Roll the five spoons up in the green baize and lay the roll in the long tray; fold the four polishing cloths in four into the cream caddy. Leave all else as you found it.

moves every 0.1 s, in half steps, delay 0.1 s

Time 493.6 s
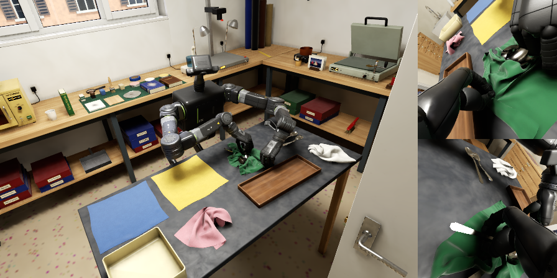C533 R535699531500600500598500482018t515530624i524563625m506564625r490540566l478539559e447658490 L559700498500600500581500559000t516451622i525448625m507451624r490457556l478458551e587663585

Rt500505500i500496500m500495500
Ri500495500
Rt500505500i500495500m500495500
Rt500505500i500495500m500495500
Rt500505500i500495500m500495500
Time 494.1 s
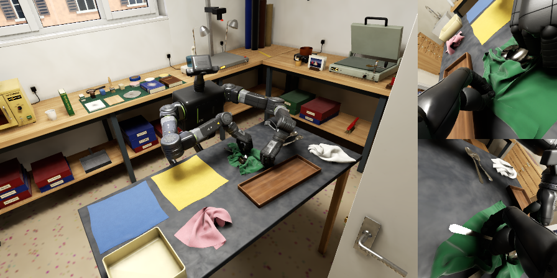C533 R535699531500600500598500482009t515535624i524558625m506559626r490540566l478539559e447658490 L559700498500600500581500559000t516451622i525448625m507451624r490457556l478458551e587663585

Rt500501500i500495500m500499500
Rt500499500i500494500
Rt501510496i499496498m500494497
R497500501t503522492i498493496m500489495r500500497l501500498
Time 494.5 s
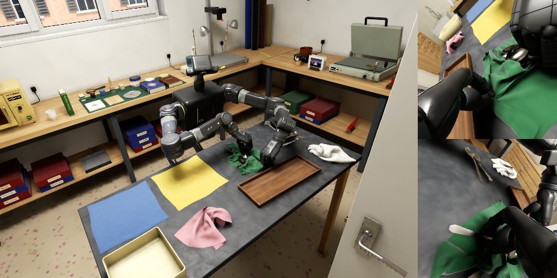C533 R535699531500600500598500482006t515535625i524554626m506557626r490540566l478539559e447658490 L559700498500600500581500559000t516451622i525448625m507451624r490457556l478458551e587663585

Rt504531486i497489494m499486493
Ri497488494l501500497
Rt503524489m499489494r500500497
Rl501500498
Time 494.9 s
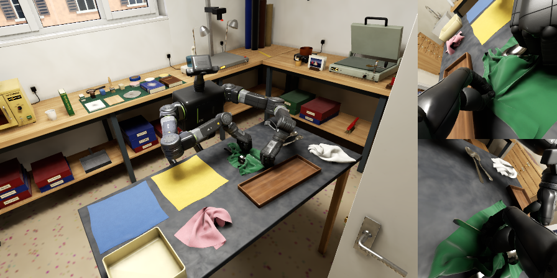C533 R535699531500600500598500482000t515542623i524553625m505554624r490540563l479539557e447658490 L559700498500600500581500559000t516451622i525448625m507451624r490457556l478458551e587663585

Rr500500497l500500498
Rm499488494r500500497l500500498
hold
Rt503524489r500501497l500501498
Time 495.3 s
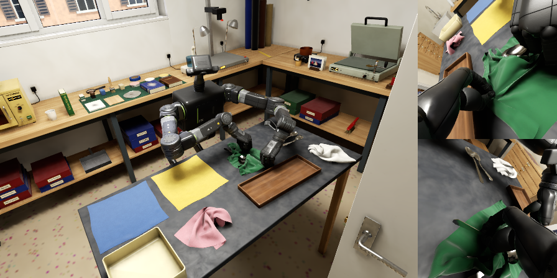C533 R535699531500600500598500482000t515542623i524553625m507554624r490540560l479539554e447658490 L559700498500600500581500559000t516450622i525448625m507451624r490457556l478458551e587663585

hold
hold
Rr500501498l500501498
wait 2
Rt503524488r500502499l500501500
hold
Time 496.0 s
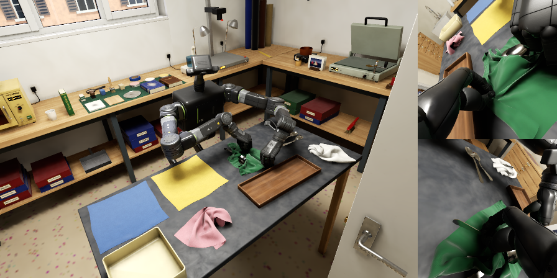C533 R535699531500600500598500482000t515542623i524553625m508553625r490543556l478542551e447658490 L559700498500600500581500559000t516450622i525448625m507451624r490457556l478458551e587663585

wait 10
L499502502
L499506502
L499510502
R500500500
L502512501
hold
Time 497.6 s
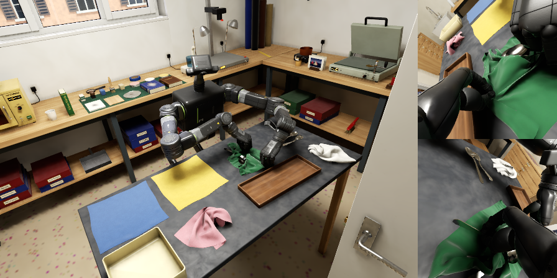C533 R535699531500600500598500482000t516542623i524553625m508554625r490543556l478542551e447658490 L559700498500600499581500559000t516451622i525449625m506451624r490457556l478458551e587663585

L501512503
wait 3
L501514503
hold
R499498502 L501512503
R501496503
R500496504
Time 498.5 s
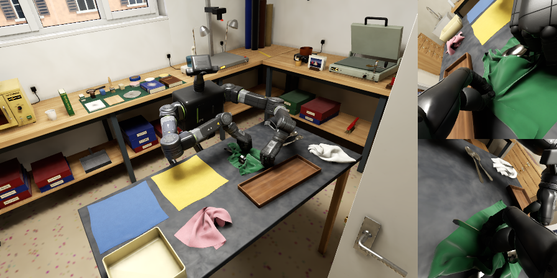C533 R535699531500600500598500482000t516542623i524553625m508554625r490543556l478542551e447658490 L559700498500600499581501559000t516451622i525449624m506451624r490457556l478458551e586663585

R500494506
R499494508
R501492509
R501492509
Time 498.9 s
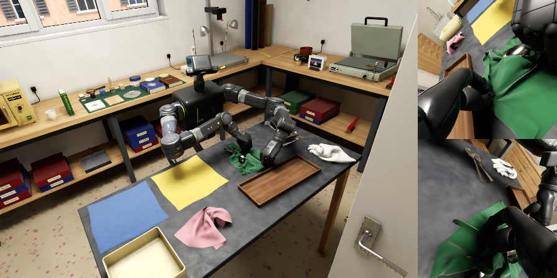C533 R535699532500600500598500482000t516542623i524553625m508554625r490543556l478542551e447658490 L559700498500600499581501559000t516451622i525449624m506451624r490457556l478458551e586663585

R503492510
R502492511
R502494511
R501494513
